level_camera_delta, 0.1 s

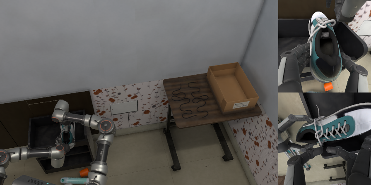R -516 1666 1069, 0 100 -2, 2 2 100, 8, tips 0 -14 129, 23 103 129, 0 12 131, -23 103 129. L -541 1742 1018, 1 43 90, 100 1 -1, 75, tips 0 48 145, 23 -42 147, 0 -44 147, -23 -47 147. Base. Camera 2212, -1 77 64, 100 2 0

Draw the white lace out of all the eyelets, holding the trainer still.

R489491495500489500501t500500500i500500500m500500500r500499500 L500500500500500500485t500475497i500515499m500515499r500512500 B500500500
